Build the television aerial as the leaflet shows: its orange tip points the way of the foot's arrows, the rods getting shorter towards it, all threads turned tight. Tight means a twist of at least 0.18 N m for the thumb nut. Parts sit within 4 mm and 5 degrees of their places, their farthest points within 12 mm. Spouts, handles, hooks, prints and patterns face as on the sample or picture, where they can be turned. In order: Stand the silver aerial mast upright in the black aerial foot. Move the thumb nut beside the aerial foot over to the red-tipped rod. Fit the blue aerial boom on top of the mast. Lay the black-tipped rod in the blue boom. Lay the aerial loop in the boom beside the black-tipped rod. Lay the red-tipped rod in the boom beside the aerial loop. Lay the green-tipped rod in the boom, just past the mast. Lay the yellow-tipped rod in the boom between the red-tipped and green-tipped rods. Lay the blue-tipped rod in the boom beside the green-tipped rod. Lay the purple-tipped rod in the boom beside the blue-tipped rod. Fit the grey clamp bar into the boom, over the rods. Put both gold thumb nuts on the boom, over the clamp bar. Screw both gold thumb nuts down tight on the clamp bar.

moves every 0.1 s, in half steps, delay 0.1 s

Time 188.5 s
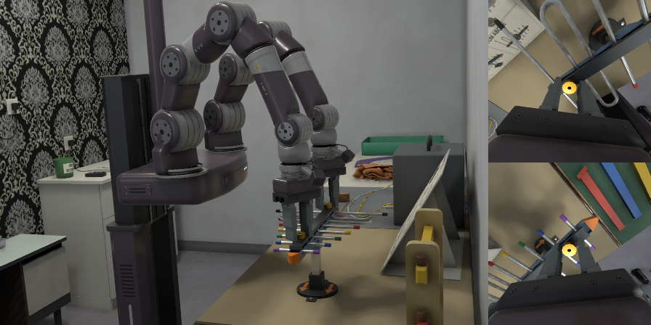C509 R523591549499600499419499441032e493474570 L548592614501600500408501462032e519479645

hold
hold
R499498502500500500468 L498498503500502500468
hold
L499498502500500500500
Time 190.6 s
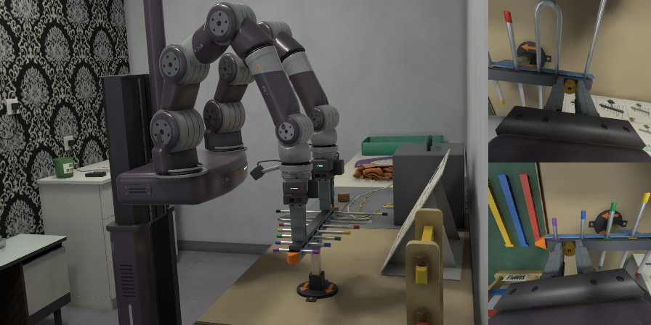C509 R523591548499600499538501592024e493474570 L548592614500600499559501581024e519479646

R498500503500610497500 L499500502501610498500
R498500503501610498500 L500500503501610498500
R500498503501610498500e500502500 L499500502501608498500e505498493
R500498503500610497500 L499500502501608498500
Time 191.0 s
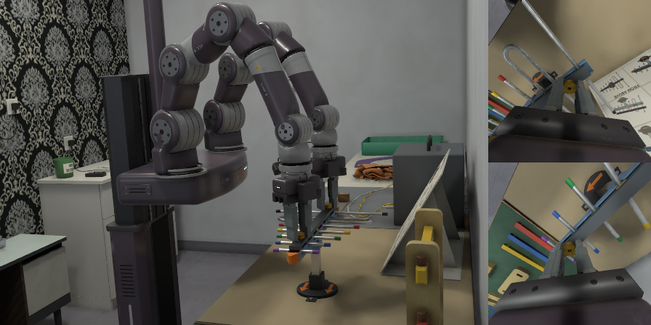C509 R523591548499600499594501535024e493474570 L548592614500600499599500513024e520479645

R499498502500610497500 L499500502501610498500
R499498502500610497500 L499500502501610498500
R500498503500610497500 L499498502501610498500
R500498503500608497500 L499498502500610500500
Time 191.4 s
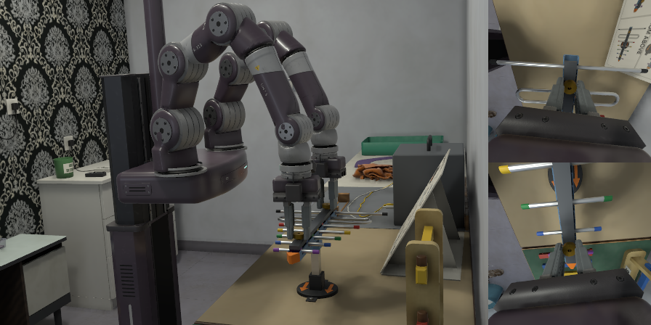C509 R523591548499600499589501455024e493474570 L548592614500600500577500436024e520479645

R500498503500608497500 L499498502500610500500
R500498503500610497500 L499498502500608500500
R500498503500610497500 L499498502500608500500
R499498502500610497500 L499498502501610498500
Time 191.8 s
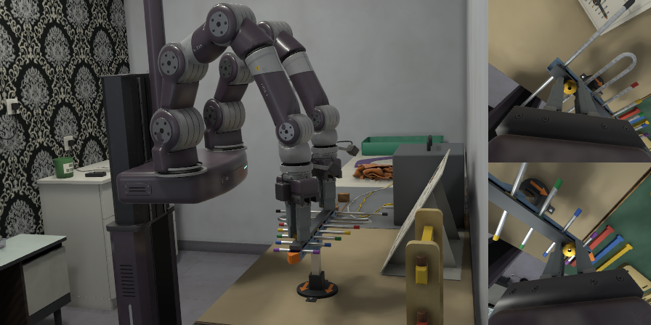C509 R523591548499600500528500404024e493474570 L548592614500600500506500400024e520479645

R499498502500610497500 L498498503501610498500
R499498502498602499500 L498500503500602500500
R499498504498564499500 L499500504500564500500
L500500503500524500500
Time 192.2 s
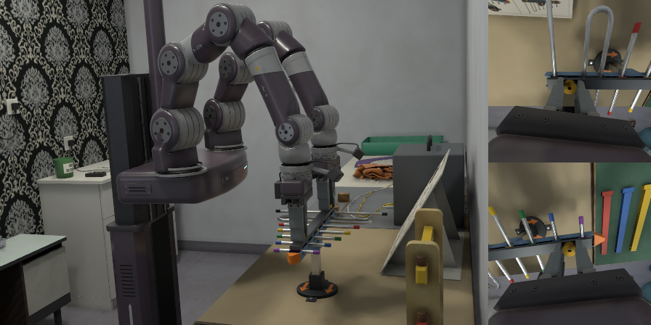C509 R523591549499600500461499408024e493474570 L548592614500600500441500419024e520478645

R499498502
L499498502
hold
hold
R499498502498500499510 L499498502500500500510
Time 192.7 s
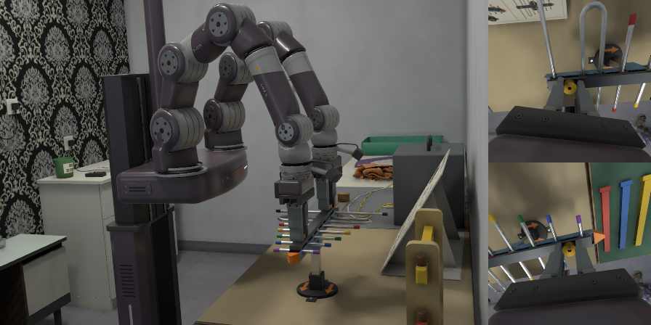C509 R523591549499600500460499408024e493474570 L548592614500600500440500420024e520479645

R499498502498500499508 L499498502500500500508
hold
hold
R498498503500476500500 L498500503500474500500
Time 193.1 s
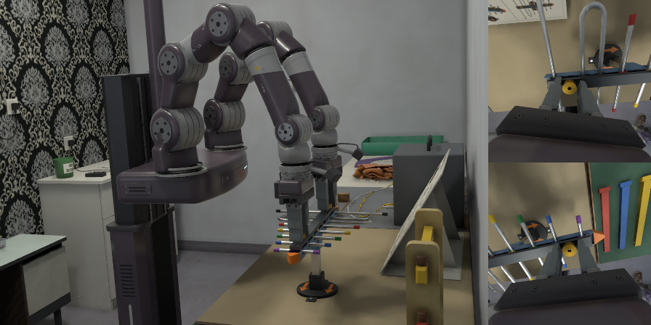C509 R523591548499600499460499408032e493474570 L548592614500600500440500420032e520479645

R498498503499432502500 L498500503500432500500
R499498502499402502500 L499498502500402500500
R500498503500392503500 L499498502500392500500
R499498502502390501500 L499498502500390500500
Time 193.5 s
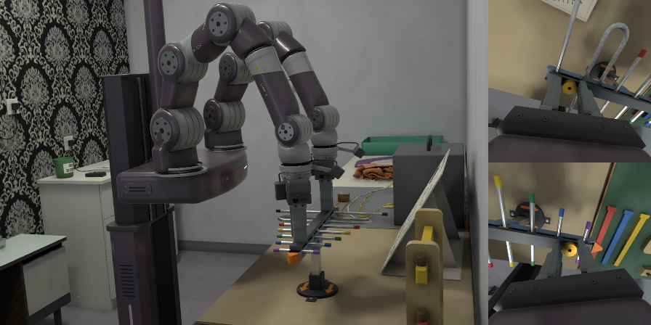C509 R523591549499600499523499403032e493474570 L548592614500600500499500400032e520479645

R499498502500390500500 L499498502500390500500
R499498502500390500500 L498498503500390500500
R498496503499390502500 L498498503498390499500
R498498503499390502500 L500498503498390499500
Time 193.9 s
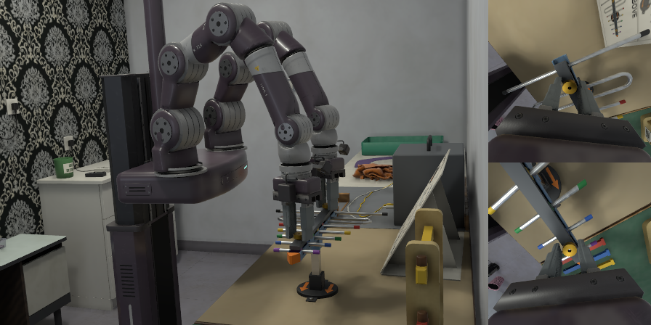C509 R523591549499600499587500451032e493474570 L548592614501600500573499432032e519479645

R499498502500390503500 L500498503499390502500
R499498502500392503500 L499498502499390502500
R499498502500392500500 L499500502499392502500
R498498503500390500500 L498498503500392500500
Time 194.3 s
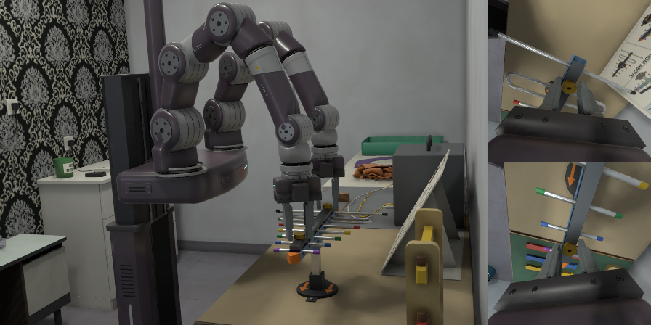C509 R523591549499600499595501530032e493474570 L548592614500600499600500507032e519479645

R498498503499390502500 L498498503500390500500
R499498502499390502500 L498498503499390502500
R499498502500390503500 L499498502499390502500
R499498502500390503500 L499498502500390500500
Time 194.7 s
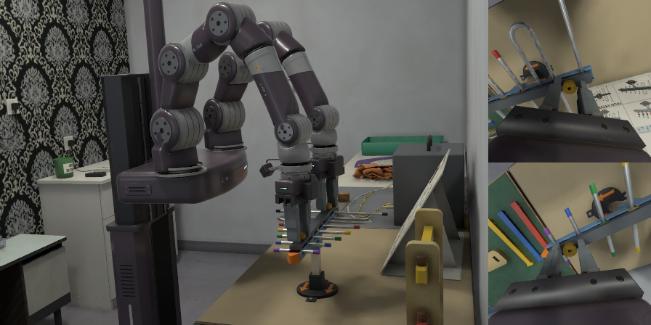C509 R523591548499600500543501590032e493474570 L548592614500600500563500578032e519479645

R499498502499392502500 L499500502500392500500
R498498503499392502500 L499498502497390500500
R499498504499390502500 L498498503497390500500
R500498503500390500500 L498498503500390500500
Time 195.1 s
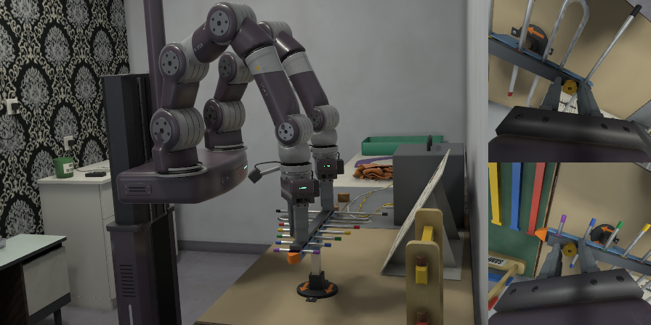C509 R523591549499600499463500593032e494474570 L548592614501600499485501599032e519479646

R499498502502390501500 L499498502500390500500
R497498500500390503500 L499498502500392500500
R499498502499390502500 L499498502499392502500
R499496502500392500500 L499498502497390500500
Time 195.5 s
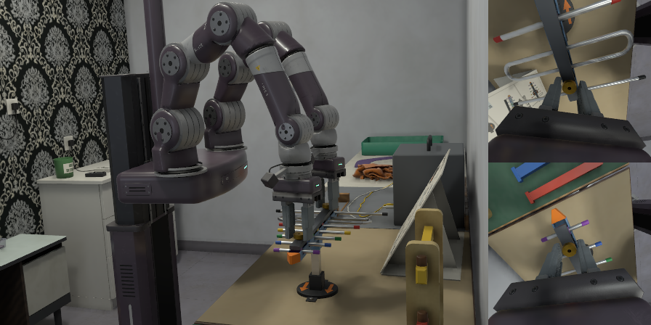C509 R523591549499600500407499536032e494474570 L548592614500600500418500557032e519479645

R499496502500392500500 L500498503498390499500
R499498502499390502500 L499498502500390500500
R499498502499390502500 L499498502500390500500
R500498503500416500500 L499500502500416500500
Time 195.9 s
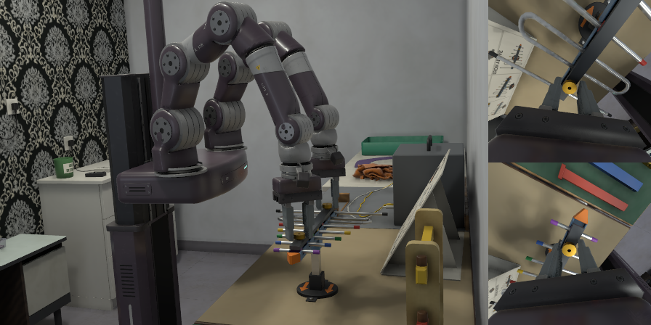C509 R523591548499600499410498456032e494474570 L548592614501600500402501478032e519479645

R498498503500458500500 L498498503500460500500
R498498503 L498498503
hold
L499498502498500499500
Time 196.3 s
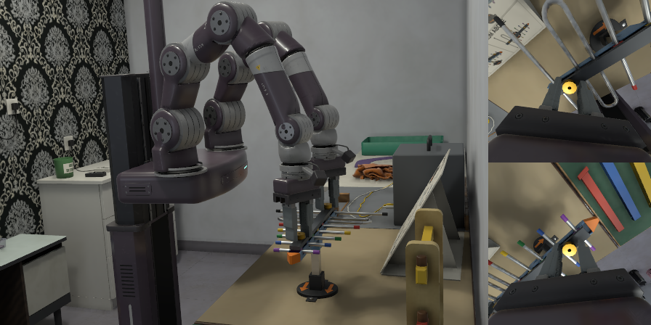C509 R523591549499600499420499440032e494474570 L548592614501600500408501461032e519479645

hold
hold
R499498502500500500468 L499500502500500500468
hold
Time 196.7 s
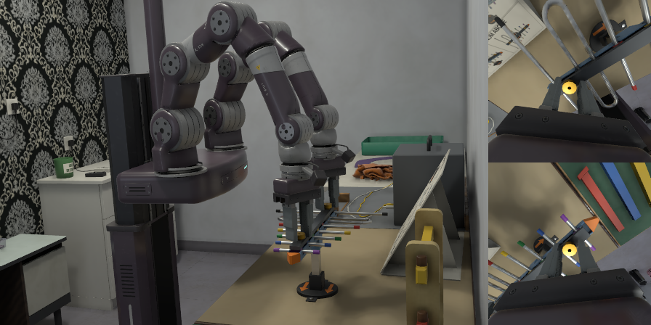C509 R523591549499600499420499440024e494474570 L548592614501600500408501461024e519479645

hold
hold
R499498502500526500500 L498498503500526500500
R499498502500568497500 L498500503500568500500
R499498502500598497500 L499500502500598500500
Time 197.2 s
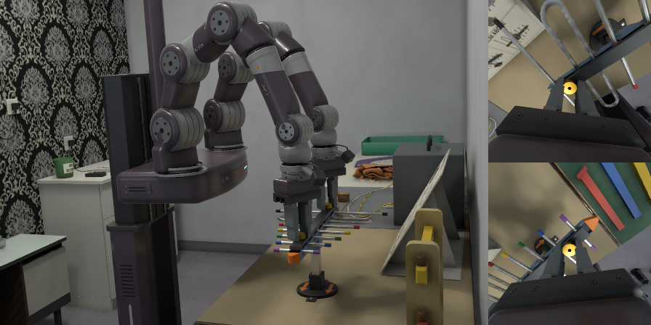C509 R523591549499600499412499453024e494474570 L548592614501600500403501474024e519479646

R499498502500608497500 L500500503500608500500
R499498502500610497500 L500500503501610498500
R499500502500610497500 L498500503501610498500
R499500502500610497500 L498500503503610500500
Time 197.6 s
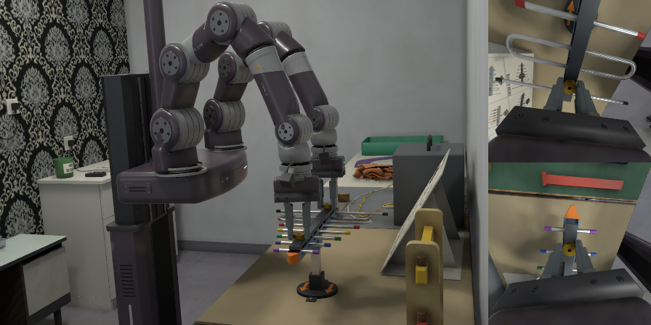C509 R523591549499600499405499530024e494474570 L548592614501600499415501552024e519479646

R499500502501610498500 L499500504503610500500
R500500503500610500500 L499502504502610501500
R500500503498610499500 L498502503500608500500
R499500502500608497500 L498502503501608498500
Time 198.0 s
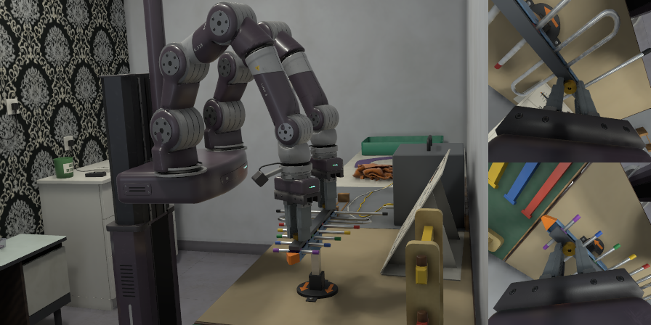C509 R523591549499600500458500591024e494474570 L548592614500600499480501598024e519479646

R499500502500608497500 L499500502501610498500
R499500502500610497500 L499500502501610498500
R499500502498610499500 L499500502501610498500
R499500502498610499500 L499500502501610498500
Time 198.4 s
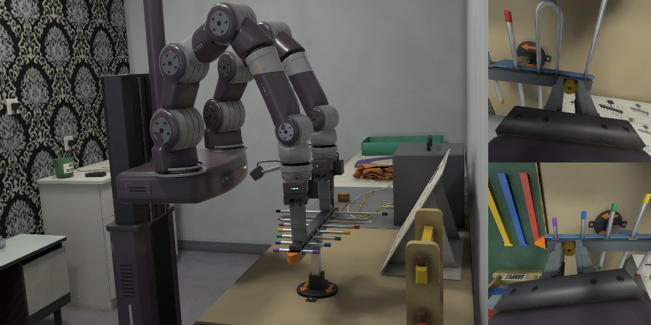C509 R523591549499600499537501593024e494474570 L548592614501600499558501582024e519479646

R499500502501610498500 L499500502501610498500
R498500503500610497500 L499500502501610498500
R498498503500610497500 L499500502501610498500
R499498504500608497500 L499500502501610498500
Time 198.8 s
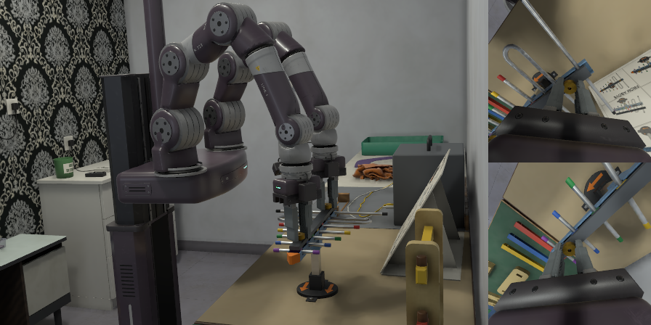C509 R523591548499600499593501536024e494474570 L548592614500600499599500513024e519479646

R500498503500608497500 L499500502501608498500
R500500503500610497500 L499500502501608498500
R500500503500610497500 L499500502501610498500
R500500503500610497500 L499500502500610500500
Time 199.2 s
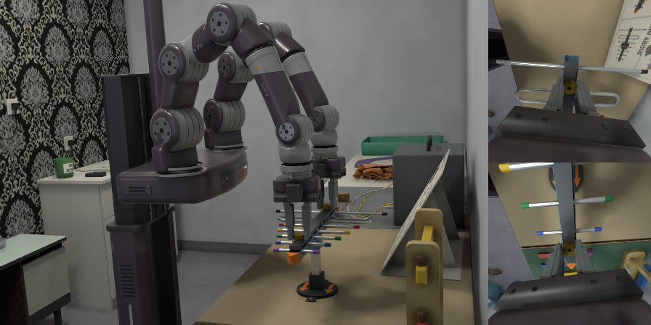C509 R523591548498600499590501456024e494474570 L548592614500600500577500436024e519479645

R499498502500610497500 L499500502500610500500
R498498503500610497500 L499500502500610500500
R499498502500610497500 L499500502500610500500
R499500502500610497500 L499500502501608498500
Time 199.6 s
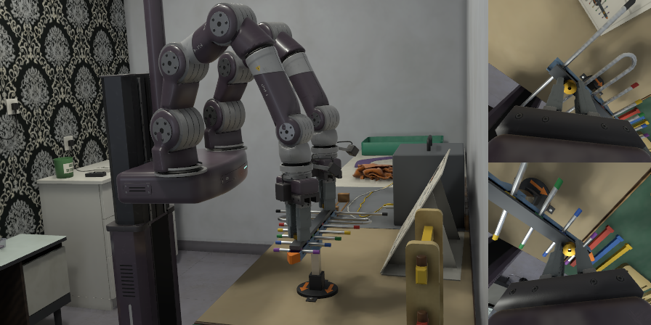C509 R523591549498600500529500404024e493474570 L548592614500600500505500400024e519479646

R500498503500610497500 L499500502501608498500
R500498503498584499500 L499500502500586500500
R500498503498540499500 L499500502500542500500
hold
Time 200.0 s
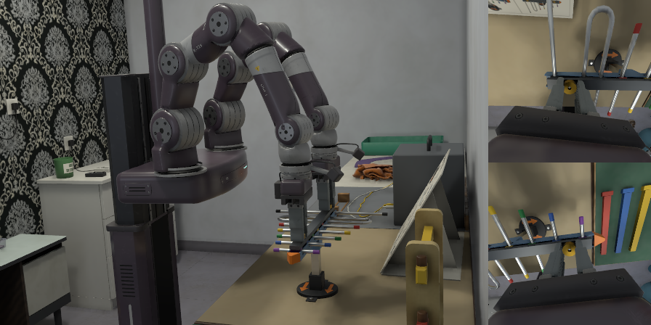C509 R523591549499600500462499407024e493474570 L548592614500600500441500419024e519479646

hold
R499500502500500500510 L499498502500500500510
R499500502500500500508 L499498502500500500508
R499498502
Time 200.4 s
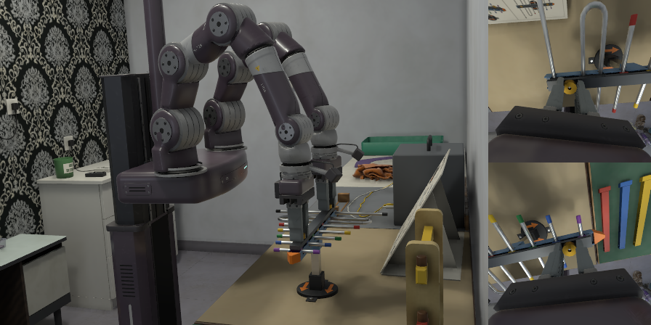C509 R523591548499600500460499408034e493474570 L548592614500600500440500420034e519479646

hold
R498498503498492499500 L498498503500492500500
R498498503500454500500 L498498503500456500500
R499498502500414500500 L499500502500416500500
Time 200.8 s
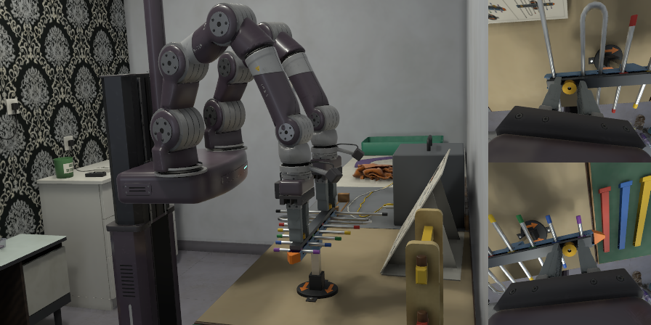C509 R523591549499600499467499406032e493474570 L548592614500600500446500416032e519479646

R499498502499396502500 L500500503500396500500
R499498502499394502500 L500498503500392500500
R499498502502394501500 L499498502498392499500
R498498503502394501500 L498498503498394499500
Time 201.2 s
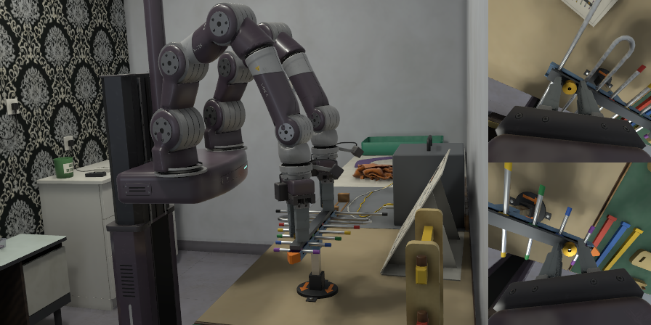C509 R523591548499600499541500409032e493474570 L548592614500600500519500402032e519479646

R498498503499392502500 L498498503499394502500
R499498502499392502500 L499498502499392502500
R500498503500392500500 L499498502500392500500
R499498502502394501500 L499498502500392500500
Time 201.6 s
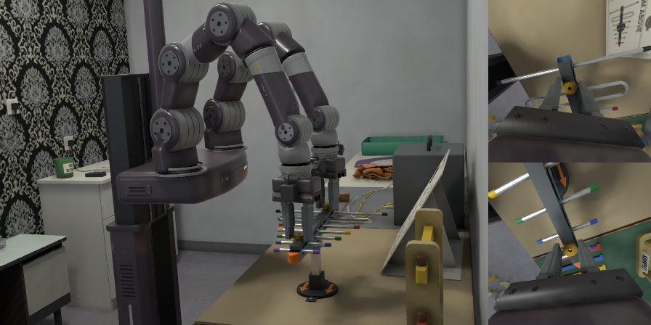C509 R523591548499600499594501467032e493474570 L548592614500600500584499446032e519479646

R499498502500394503500 L499498502499394502500
R499498502499392502500 L499498502499394502500
R498498503499392502500 L498500503500392500500
R498498503500392500500 L498500503500392500500
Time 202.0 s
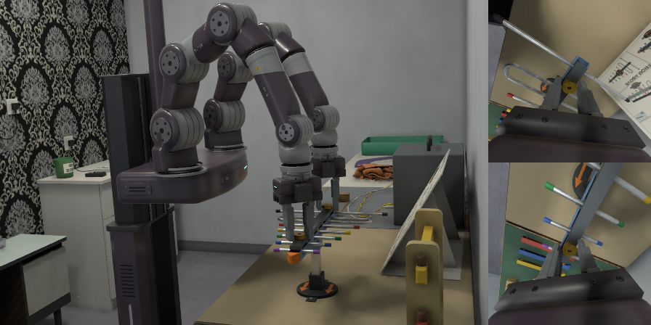C509 R523591548499600499589501545032e494474570 L548592614500600500597500522032e519479646

R499498502500394500500 L499498502499392502500
R499498502499394502500 L499498502499394502500
R499498502499392502500 L499498502500394500500
R499498502500392503500 L499498502500392500500
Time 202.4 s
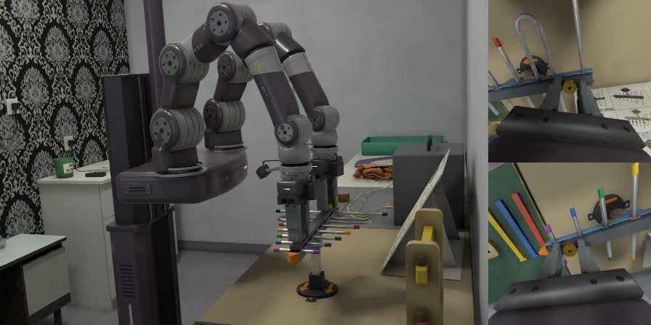C509 R523591549499600499530501595032e494474570 L548592614500600500551500586032e519479646

R499496502500392503500 L499498502498392499500
R500496503499392502500 L499498502498392499500
R498498503500394500500 L498498503499394502500
R498498503500394500500 L498498503499394502500
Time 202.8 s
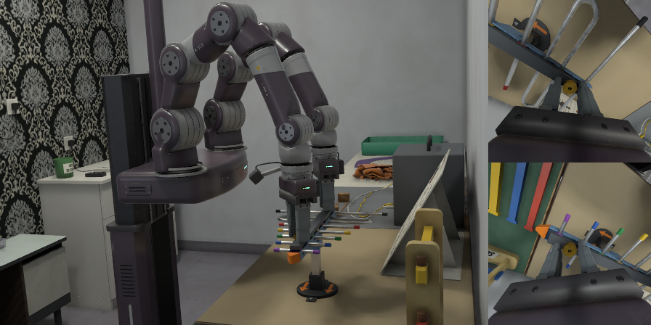C509 R523591549499600499451500587032e494474570 L548592614501600500473501596032e519479646

R499498502499394502500 L500498503500392500500
R499498502499392502500 L499498502500392500500
R499498502500392500500 L499498502498394499500
R499498502500400500500 L499498502498400499500
